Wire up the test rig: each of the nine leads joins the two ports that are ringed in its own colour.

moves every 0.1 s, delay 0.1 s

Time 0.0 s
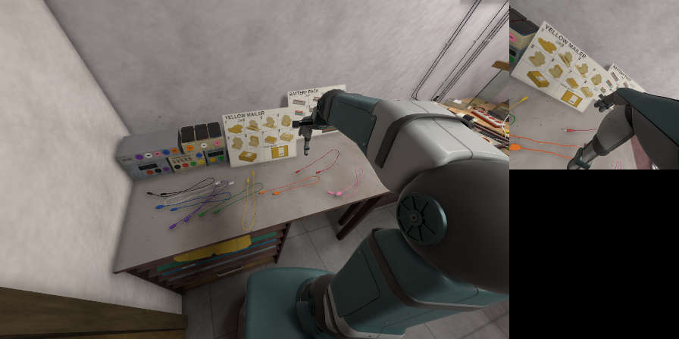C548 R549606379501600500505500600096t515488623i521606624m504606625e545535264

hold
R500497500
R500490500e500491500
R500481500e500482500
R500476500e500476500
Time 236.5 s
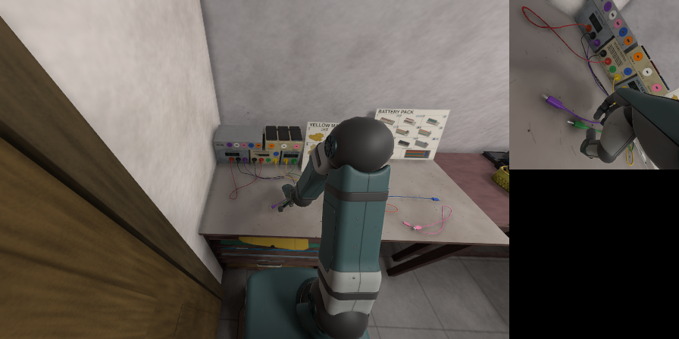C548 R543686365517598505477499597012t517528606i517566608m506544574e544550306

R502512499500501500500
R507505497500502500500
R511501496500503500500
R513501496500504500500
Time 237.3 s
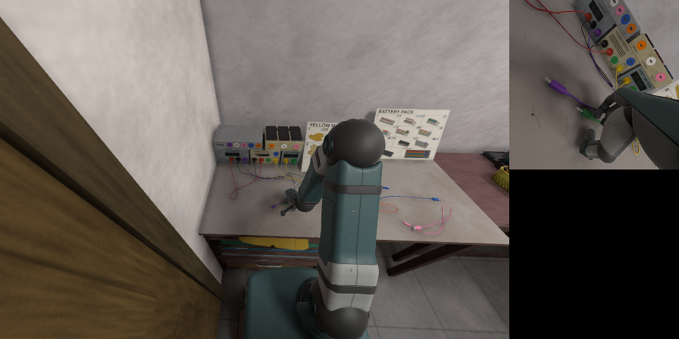C548 R548692363517598504482499598012t517528606i517566608m506544574e547554311

R501501499i501495500
R500501499i500495500
Rt500502500i500496500
R499501499t500503500i500496500
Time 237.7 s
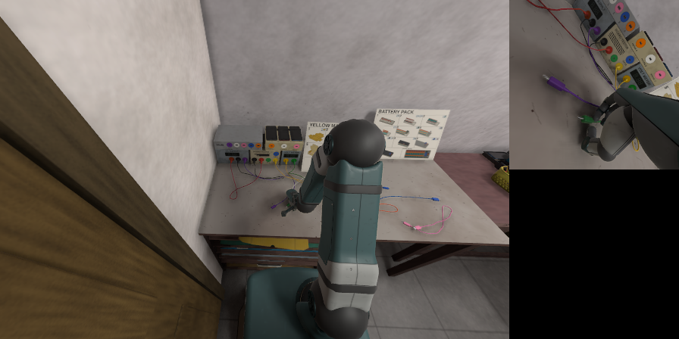C548 R548692363517599504482499598004t517532606i518559607m506544574e547555312

Rt500504500i500496500
Ri500496501
Rt500501500i500496501
Rt501498500i501496500
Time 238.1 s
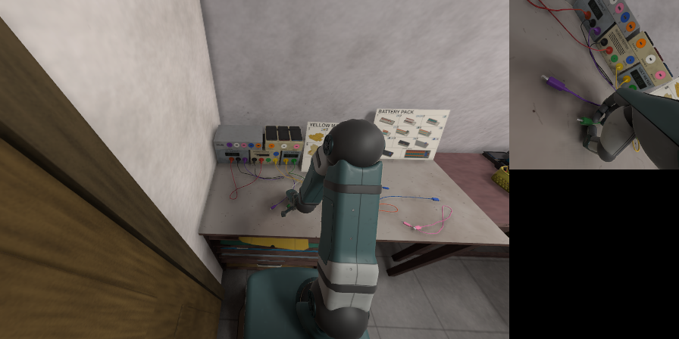C548 R548692362517599504482499598000t517535606i519556607m506544574e547555312

Rt501499500i500499500
Rt501503499i501498499m500500499
Rt501506498i501496498m500500497
Rt501508497i501494497
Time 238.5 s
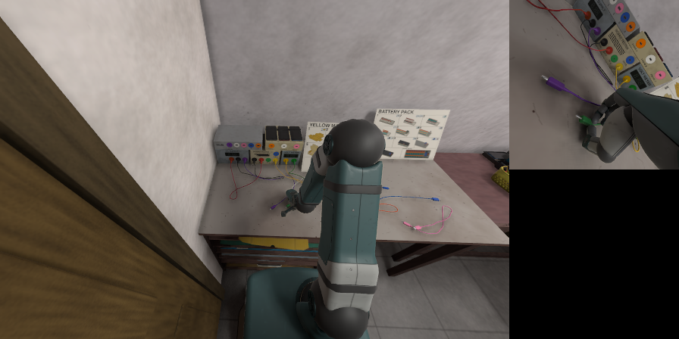C548 R548692362517599504482499598000t518534607i519553608m506544574e547554312

Rm500500497
Rt500505498i500496499m500500497
Rt500503498i500498499m500500497
Rt500502499i500499500m500500497
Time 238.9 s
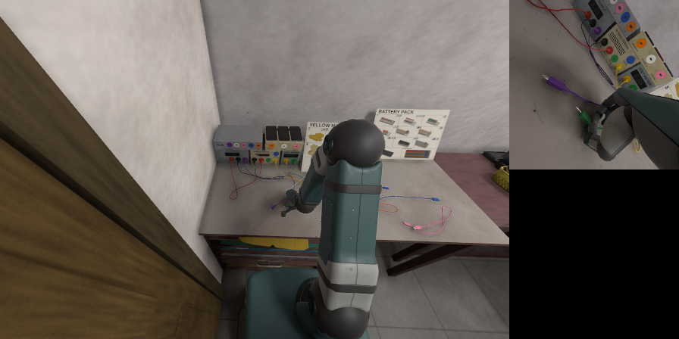C548 R548692362517599504482499598000t518538606i520550606m506544570e547555312

hold
Rt500501500i500501501
Rt500496501i499508501m500500502
Rt500492501i498513501m500501504
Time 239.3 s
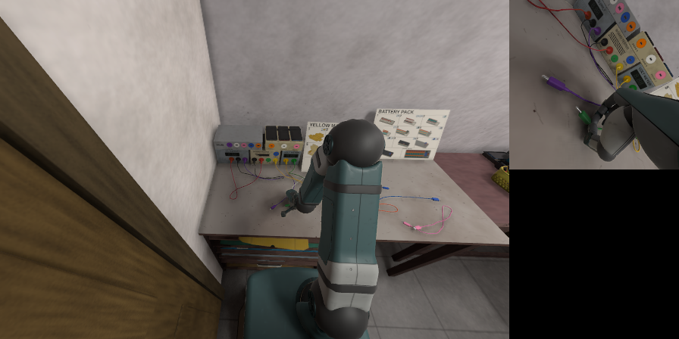C548 R548692362517599504482499598000t518538606i519550606m506544567e547555312

Rt500491502i498513501m500501504
Rm500501503
Rt500497500m500500502
Rm500500502
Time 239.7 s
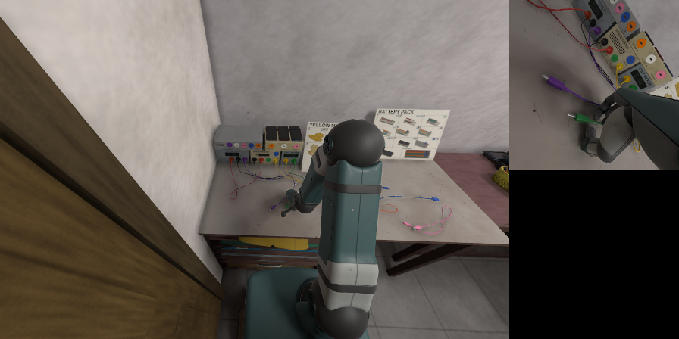C548 R548693362517599504482499598009t518530607i518564608m506545571e547555312

Rt500499499
Rm500499501
R500499500m500499501
R501493500
R501484500
R503478500
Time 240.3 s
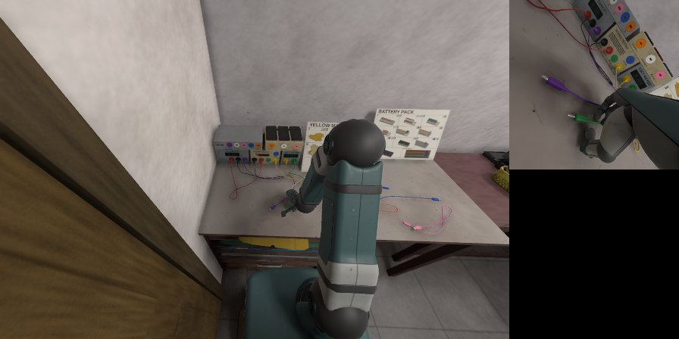C548 R548692362517599504482499598010t518529606i517565608m506544574e547554311

R504477500500501500500
R504484501
hold
hold
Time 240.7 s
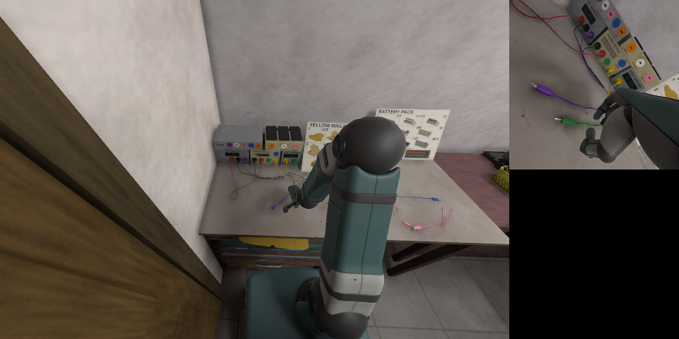C548 R549683362517598504483499599010t518529606i517565608m506544574e547548303

hold
R497498499501497498500i500501500
R493497497502492496500
R488496494503486492500
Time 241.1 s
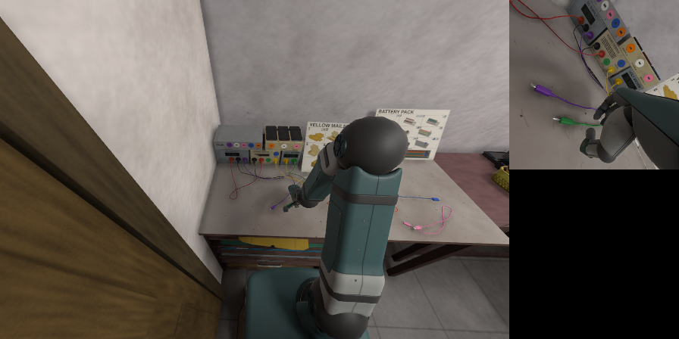C548 R549683362518598504482499598010t518529606i517565608m506544574e547548303

R484497491505483490500
R486500493504485491500
R490503496502489493500
R495503499501494496500
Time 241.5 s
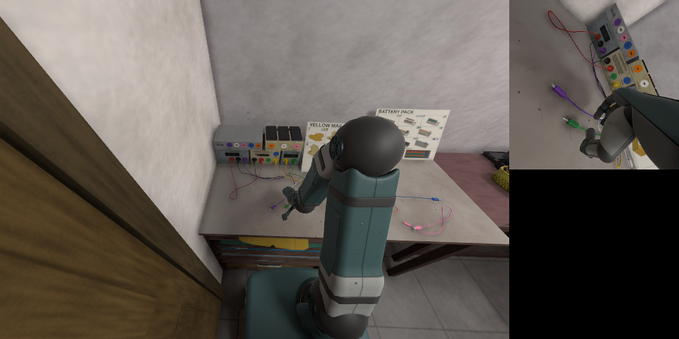C548 R545682360527595513464497593011t518529606i518566608m506544574e545547301

hold
hold
hold
R501510501
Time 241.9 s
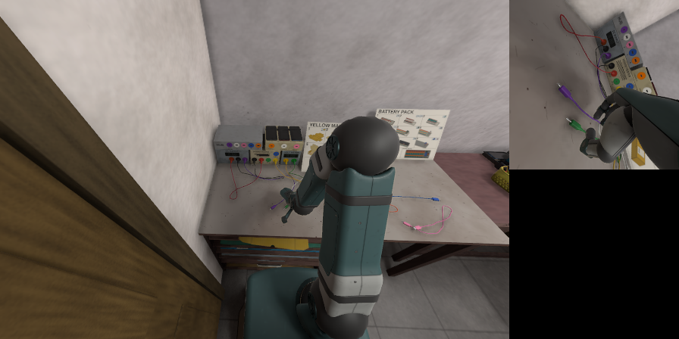C548 R543682360530594517457498590011t518529606i518566608m506544574e544548302

R501519502499501500500
R501524503
R501522502t500505500i500495500
R500515499
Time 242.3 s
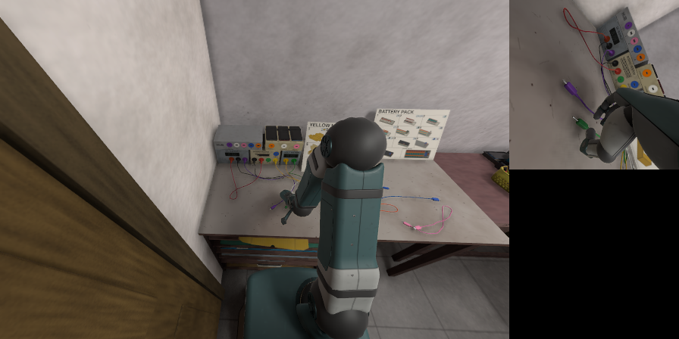C548 R544689360530594516458499591011t518529606i518566608m506544574e544552308

R499507499i501495500
Ri501495500
R499501499500500500500i501495500
Rt500501500i500495500
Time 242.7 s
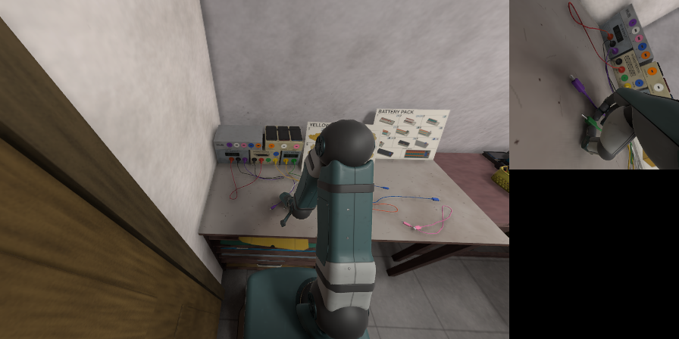C548 R543692361530594516458498591003t518533606i518560607m507543574e544555313

Rt500499500i499500500
Rt500501499i500499499m500500499
R500501499t501503498i501497498m500500497
Rt501505498i501495498
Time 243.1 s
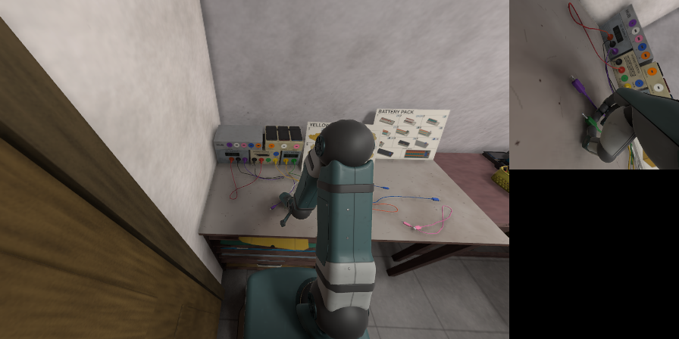C548 R543692360530594516458498591002t517533606i518558607m507543574e544555313

Rt501504498m500500497
Rt501505498i501494498m500500497
R502500501499502501500t500504499i501495498m500500497
R504500503498506504500t500503500i501496499m500500497
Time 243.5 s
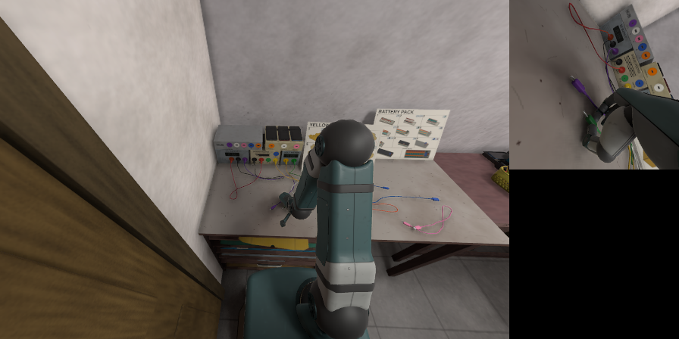C548 R543692360530594516458498591000t518535605i519557607m507544570e543555313

R507500506497512508500i500496499m500500497
R511501510495519512500t500502499i500497499m500500497
R513501511495523515500t499500500i500499500
R514501510496526516500m500501500
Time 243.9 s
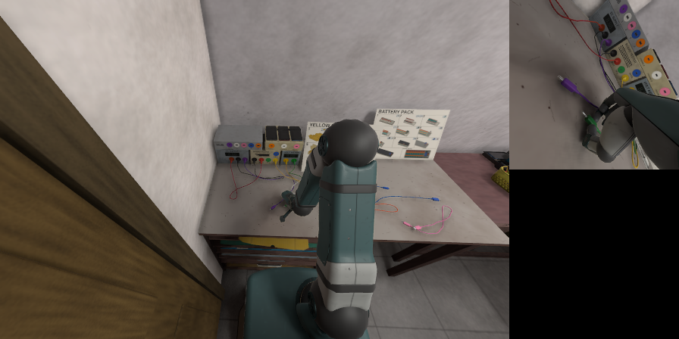C548 R545693362522597508472499596000t518535606i519557607m507544566e545555312

R512501509498526517500m500500501
R511501507499526517500i500499499m500500502
R510501506501526517500
R508501504503526517500
